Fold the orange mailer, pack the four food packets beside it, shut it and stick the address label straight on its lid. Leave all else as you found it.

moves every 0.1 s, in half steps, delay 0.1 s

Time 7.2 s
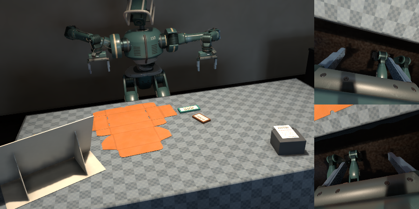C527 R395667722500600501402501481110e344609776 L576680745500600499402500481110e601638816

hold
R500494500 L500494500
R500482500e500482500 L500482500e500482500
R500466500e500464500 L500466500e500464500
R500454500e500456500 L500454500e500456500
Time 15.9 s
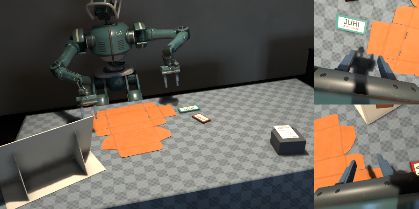C527 R398697608515581443403500474047e339649694 L511683670506597478403500477051e535620749

R502540499500500500460 L475556391481498495460e450530423
R500544500500500500466e505514502 L476560393482498494463e443534427
R500540500e508512503 L478562396481498497500
R500538500 L482576412481496495500
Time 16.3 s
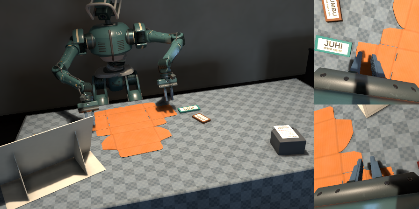C527 R398706607515581443403500474011e340652695 L505695646509594467403500476015e523628733

R500534500 L485586435483496496500
R500526500 L491568463488500498500
R501522502 L499542487495500498500
R500512500 L502526499
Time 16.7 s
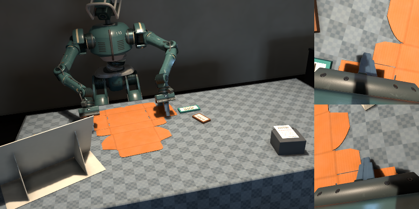C527 R398713607515581443403500474000e342655695 L503710635511590459403499474000e515636727

L500522500
L500516500
hold
hold
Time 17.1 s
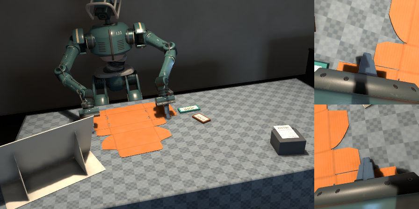C527 R398714608515581443403500474000e343655696 L503712635512590457404500474000e514637727

hold
hold
R501502497
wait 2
R501508497
R501512497
hold
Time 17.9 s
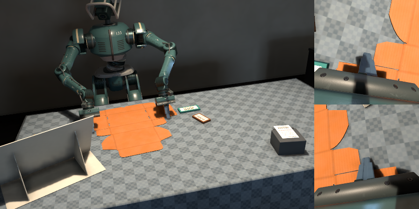C527 R398714607515581443403500474000e343656696 L503712635512590457404500474000e514637727

R502510499502500499500
hold
hold
R513506501493502499500 L491510493497502499500
R525504502488502497500 L481506486495502498500
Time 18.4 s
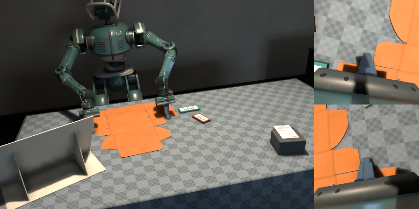C527 R398714607515580442403500474000e343656696 L503712635512590457404500474000e514637727

R530504505492500497500 L474504485496502500500
R522506506499500498500 L475506491499502503500
R509506520513500501500 L473506509509502505500
R498508542530500505500 L465506526518504507500
